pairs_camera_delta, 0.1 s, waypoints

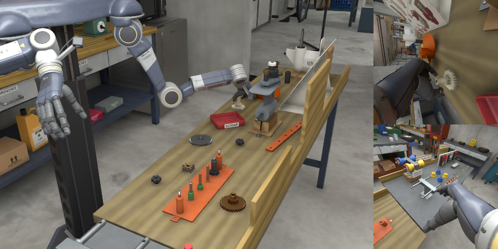R -287 -4 950, 47 84 27, -13 36 -92, 96, tips 15 -12 123, 21 106 124, 4 106 125, -13 107 122, -28 104 102. L 250 -126 1784, -32 49 81, -84 26 -48, 22, tips 15 -21 124, 16 -73 126, 6 -43 74, -10 -40 66, -22 -39 60. Base. Camera 735, -2 -90 -44

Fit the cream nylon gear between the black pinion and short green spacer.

R: position x=-1 y=+0 z=-1 rotation rx=-0.5 ry=+0.1 rz=-0.2 thumb thumb_x=+0 thumb_y=+0 thumb_z=+0 index index_x=+0 index_y=+0 index_z=+0 ring ring_x=+0 ring_y=+0 ring_z=+0 | L: position x=+0 y=+2 z=+1 rotation rx=+0.1 ry=+0.4 rz=+0.1 grip=+1 thumb thumb_x=+0 thumb_y=+0 thumb_z=+0 index index_x=+0 index_y=+0 index_z=+0 middle middle_x=+0 middle_y=+0 middle_z=-1 ring ring_x=+0 ring_y=+0 ring_z=+0 little little_x=+0 little_y=+0 little_z=+0 | base forward=+0 left=+0 turn_left=+0.0
